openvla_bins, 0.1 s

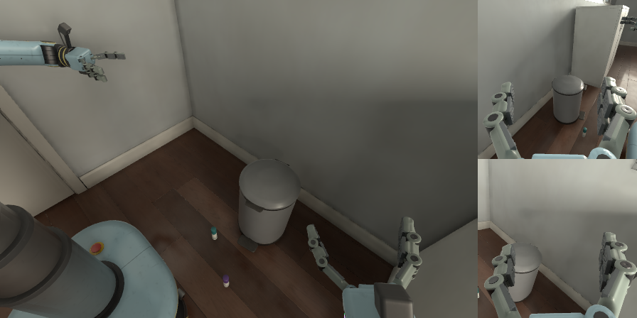R 180 104 344, 16 -67 72, 94 -13 -32, 104. L -408 -310 732, 98 19 -5, -18 75 -64, 104. Camera 1079, 2 -68 -73

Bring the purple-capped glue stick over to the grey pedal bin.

128 130 130 128 128 128 255 128 130 130 128 128 128 255
